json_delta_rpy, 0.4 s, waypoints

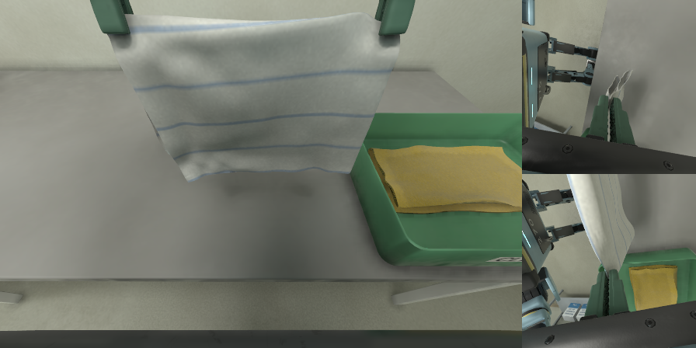R 447 -118 321, -27 -5 -96, 96 1 -27, 4. L 444 127 323, -27 -1 -96, 96 0 -27, 5. Base. Head 0 52. Camera 228 0 372, 62 0 -78, 0 -100 0

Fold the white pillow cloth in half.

{"right": {"position": {"x": -0.2, "y": 0.2, "z": 0.2}}, "left": {"position": {"x": -0.1, "y": 0.5, "z": -0.5}, "grip": 0.04}, "base": {"forward": -0.1, "left": 50.0, "turn_left": 0.1}}
